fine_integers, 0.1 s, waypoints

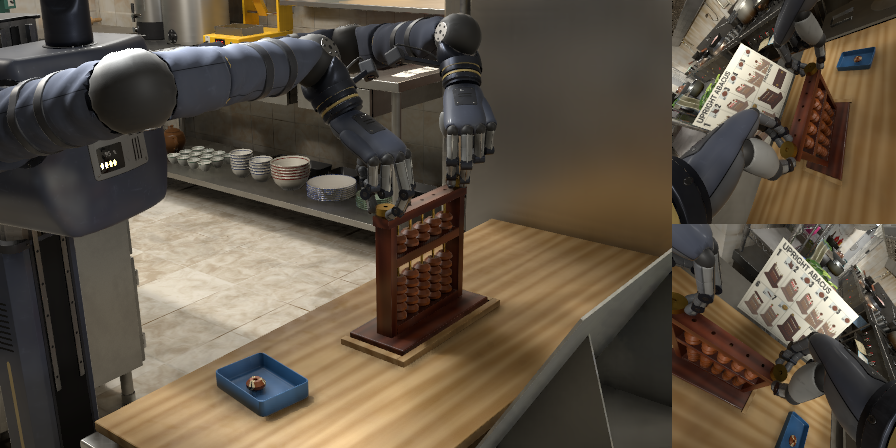R 551 44 230, 0 0 -100, 98 -19 0, 22, tips 16 28 125, 25 66 126, 6 64 126, -10 41 66, -21 39 60. L 592 219 231, -1 0 -100, -48 88 0, 22, tips 14 -28 125, 25 -65 126, 6 -65 127, -10 -40 66, -21 -39 60. Base. Camera 1025 -986 614, -44 83 -34, 89 46 -3
55110,4374,23000,-24255,-19958,-17,2204,1567,2814,12481,2459,6626,12637,594,6411,12563,-953,4054,6571,-2117,3929,5958,59209,21922,23119,7770,-30396,-62,2177,1377,-2796,12498,2452,-6496,12589,619,-6450,12655,-979,-3984,6582,-2146,-3889,5967,0,0,0

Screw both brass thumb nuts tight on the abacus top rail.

55176,4518,22988,-23864,-20417,-16,571,1606,4380,11924,2249,5822,12280,594,6018,12256,-953,4051,6261,-2118,3929,5650,59241,21984,23098,8356,-30263,-8,863,1637,-3688,12190,2292,-6529,12478,620,-6385,12390,-979,-4034,6381,-2096,-3889,5765,5,-3,-3
